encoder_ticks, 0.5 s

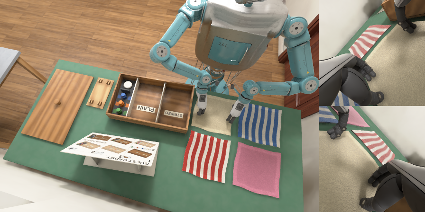R joints 89 25 -117 115 26 -68 102, 449 -55 19, 2 0 -100, 98 21 2, 40, tips 15 19 124, 21 74 125, 4 74 125. L joints 48 41 -72 122 15 -78 68, 443 129 19, 3 0 -100, -99 14 -3, 39, tips 15 -20 124, 21 -74 125, 4 -74 125. Torso joints 292. Base. Camera 894 -136 1063, -34 -15 -93, -31 95 -4
3061,2331,713,3355,2349,1270,3203,40,15,19,124,21,74,125,4,74,125,2595,2519,1232,3436,2221,1161,2816,39,15,-20,124,21,-74,125,4,-74,125,292,0,0,2048

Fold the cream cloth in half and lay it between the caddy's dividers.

3055,2329,712,3348,2344,1273,3203,38,15,22,124,21,72,125,4,73,125,2590,2517,1230,3428,2216,1169,2817,38,15,-23,124,21,-72,125,4,-73,125,292,0,0,2048
